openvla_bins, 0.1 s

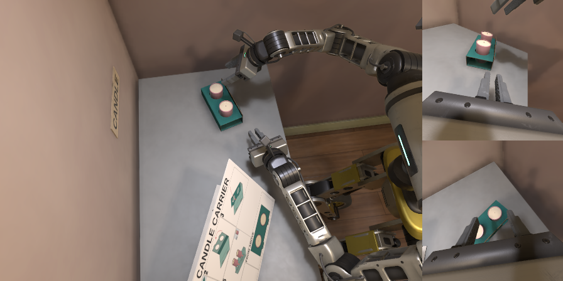R 55 -222 1055, -62 24 75, 20 -87 45, 62. L 142 -22 1051, -33 -57 75, 92 -37 12, 13. Base. Camera 994, -5 -47 -88

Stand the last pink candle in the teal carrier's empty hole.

done
